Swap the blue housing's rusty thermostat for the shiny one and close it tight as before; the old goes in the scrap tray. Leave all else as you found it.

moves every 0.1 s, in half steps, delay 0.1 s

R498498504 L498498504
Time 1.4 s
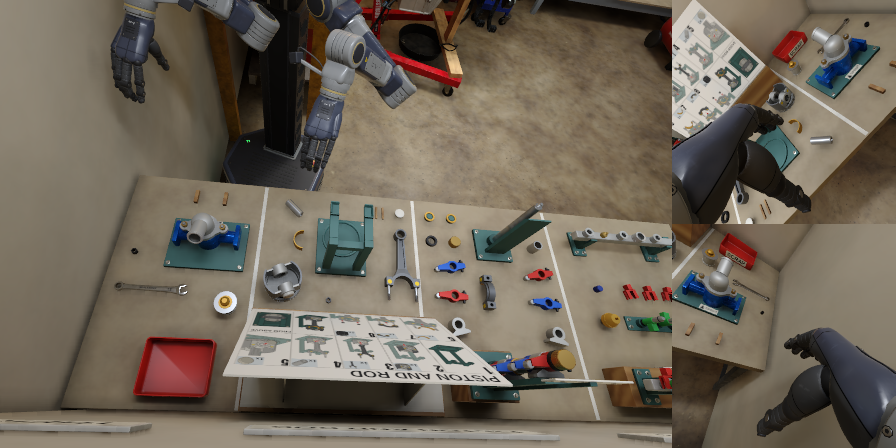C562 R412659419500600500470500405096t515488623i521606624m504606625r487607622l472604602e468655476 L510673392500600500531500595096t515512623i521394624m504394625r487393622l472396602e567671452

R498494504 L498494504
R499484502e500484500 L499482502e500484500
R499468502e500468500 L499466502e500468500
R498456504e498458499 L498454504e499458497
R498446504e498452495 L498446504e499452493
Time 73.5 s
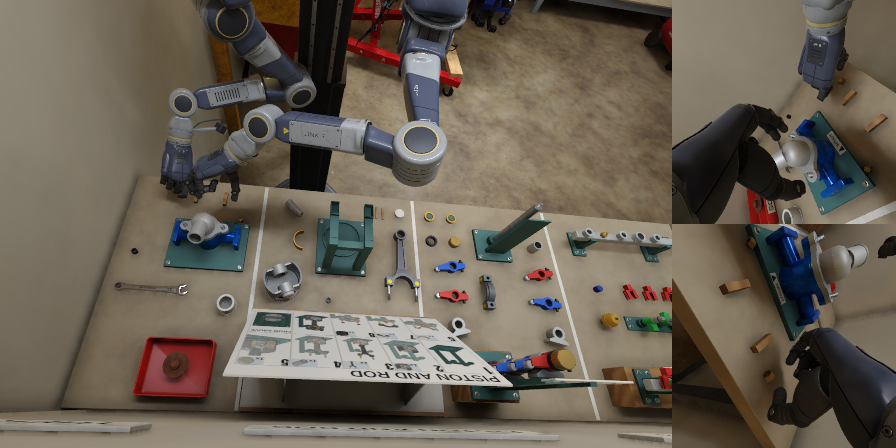C562 R418719384460591488529500404020t517523607i517571608m507544574r490540566l478539559e497674446 L454683359497594465600501493067t515497625i522409626m506421623r490460566l479461559e555619350

Li498491498m500520463
Lt500506499i497496499m501507478
hold
Lm500501496
Lm500500498
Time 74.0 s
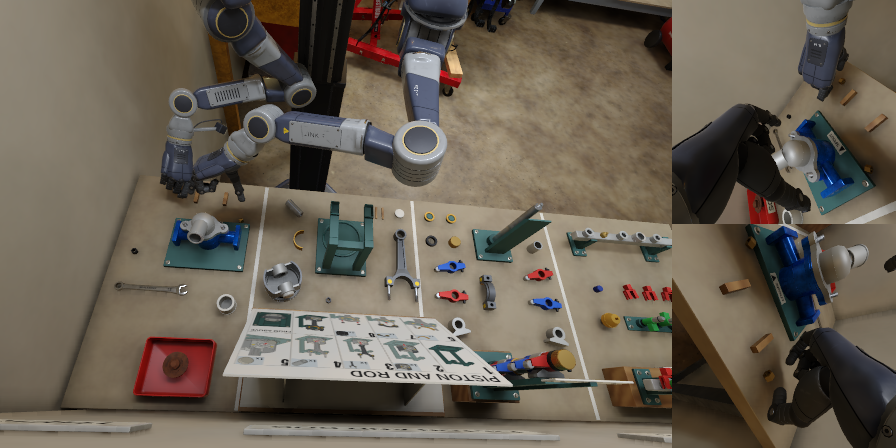C562 R418719384460591488529500404020t517523607i517571608m507544574r490540566l478539559e497674446 L454682359497594465600501493072t515512623i515394624m506456576r490460566l479461559e555619350

Rt501503500i501496500 Lt500490501i500504501
Rt500502499i500496499 L503502504498500499500t500484501i500512502
Rt501511496i502489495m500500498r500500498l501500498 L505506507t500484497i500515501
Rt500501499i500498499m499500500r500499500l501500500 L508510511496500500500t500488492i500514495
Rt500507498i501492497m500500498r500500499l501500499 L513514511493500501500t501487484i500511488
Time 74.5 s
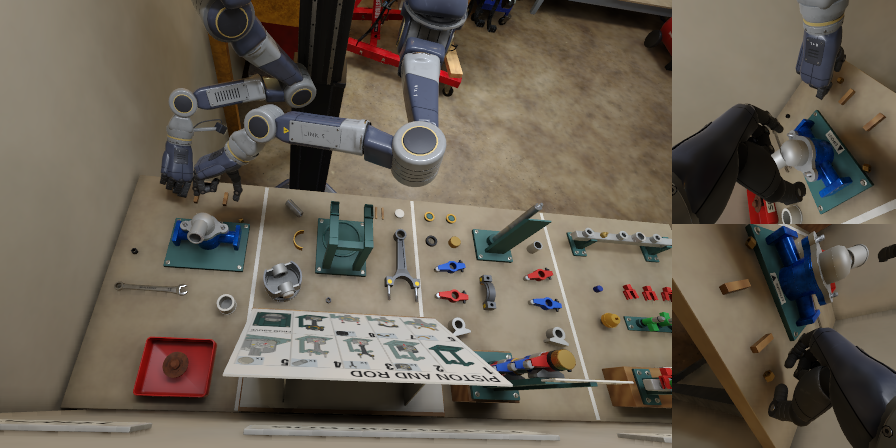C562 R418719384460591488529500404009t517530604i518563605m506544573r490540565l479539558e497674446 L455684360497593463600500493045t515493621i515411624m506456574r490460566l479461560e555620350

Rt500497502i499504503m500500501r500500501l500500501 L515518514493502501500t501491486i501511483e506510501
Ri499504502 L518522518491502500500t501489491i501510488e502508501
L518526518491502500500t501489496i501510494e505522503
L518532518491500500500t501489499i501510499e505530504
L517532515490500502500i501505500e505526504
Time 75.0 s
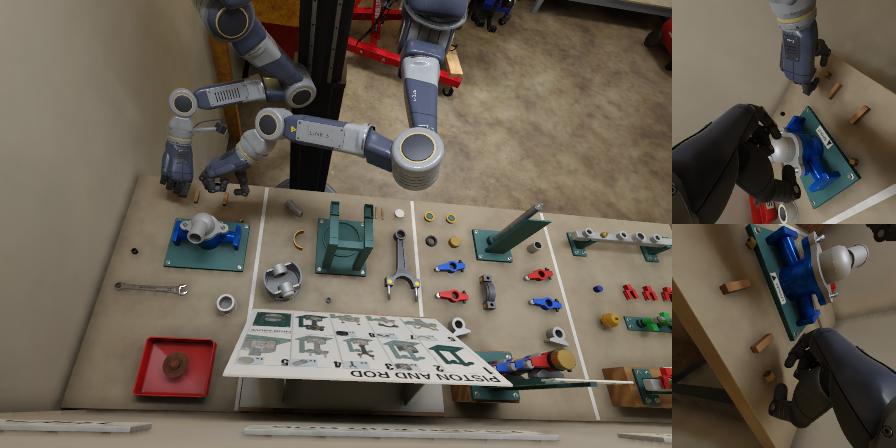C562 R418719384460591488529500404013t517527606i517567608m506544574r490540566l479539559e497674446 L459690363496590457600500492021t517477606i517427608m506456574r490460566l479461560e556623350

L517534515490502502500i501505500e506528505
L514534513491502500500t500502499i501505498m500500499r500500499l500500499
L513536511491502500500t500503500i500503500m501500500r500500501l500501500
L510538507491502500500t500501500i500501500m501500500r500500501
L509538504494500499500t501491497i502509497m500500498r500500499l501500499
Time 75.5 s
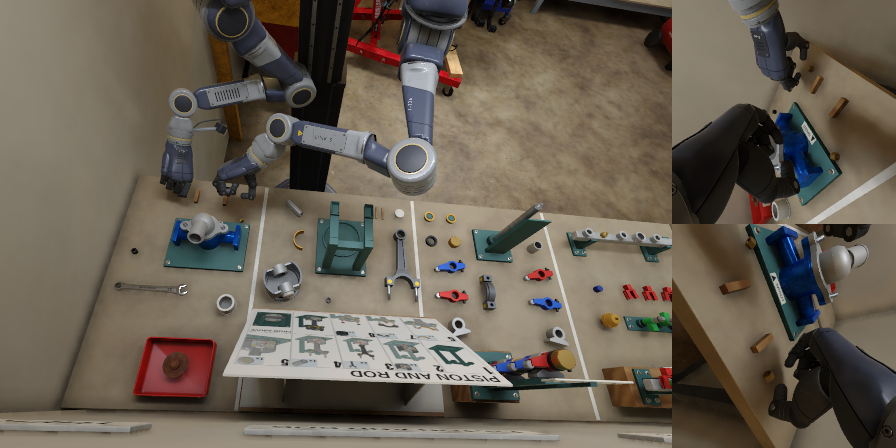C562 R418719384460591488529500404014t517527606i517567608m506544574r490540566l479539559e497674446 L463700366495586449600500490014t517475606i518435607m507456574r490460566l478461559e557632352

L506538501496500500500t501498500i500499500m499500500r500500499l501500500
L504538500495500502500t500500501i499497501
L504538497496500500500r500500501l500500501
L501536498496502500500e496518507
L501532498e496514507
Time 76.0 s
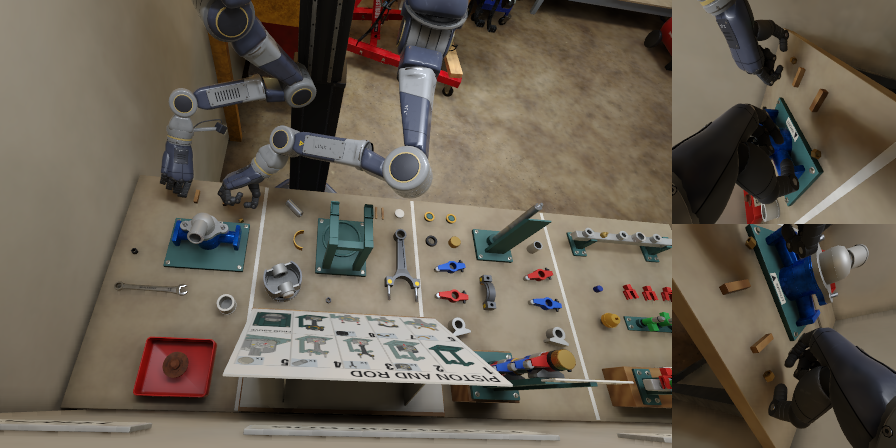C562 R418719384460591488529500404014t517527606i517567608m506544574r490540566l479539559e497674446 L464710365495583445600500490012t517472607i517434608m506456574r490460566l479461559e558640355

L501530498497500501500e498516508
L501524498e499516506
L502518501498500499500
L502514501
L502508501
